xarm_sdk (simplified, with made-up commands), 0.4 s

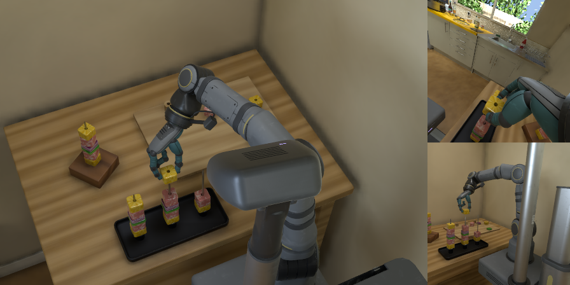R 326 174 231, -37 0 -93, 0 100 0, 17, tips 12 19 104, 12 59 105, 6 38 53. Base. Camera -440 434 1368, 56 -27 -79, -41 -91 2
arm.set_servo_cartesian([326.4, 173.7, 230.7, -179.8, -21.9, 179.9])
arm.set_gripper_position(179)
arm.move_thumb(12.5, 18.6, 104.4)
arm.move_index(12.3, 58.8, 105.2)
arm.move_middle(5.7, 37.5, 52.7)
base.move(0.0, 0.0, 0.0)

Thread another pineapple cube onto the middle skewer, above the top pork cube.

arm.set_servo_cartesian([327.3, 173.9, 222.0, -179.9, -21.9, 178.1])
arm.set_gripper_position(16)
arm.move_thumb(13.0, 26.2, 102.5)
arm.move_index(13.4, 51.0, 103.6)
arm.move_middle(5.7, 37.1, 53.3)
base.move(-0.1, 0.0, 0.0)
